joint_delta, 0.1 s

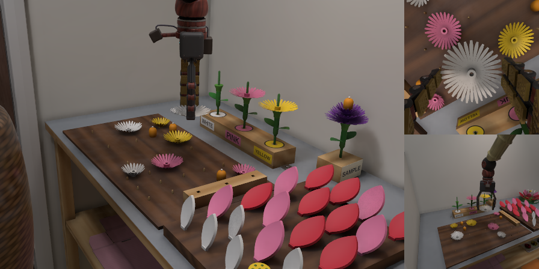R joints 9 25 33 84 0 38 42, 621 -89 140, 0 0 -100, 77 64 -1, 87. Torso joints 267. Camera -208 -734 489, 75 55 -37, 60 -80 3

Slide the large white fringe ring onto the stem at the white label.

R469536467443507554443499
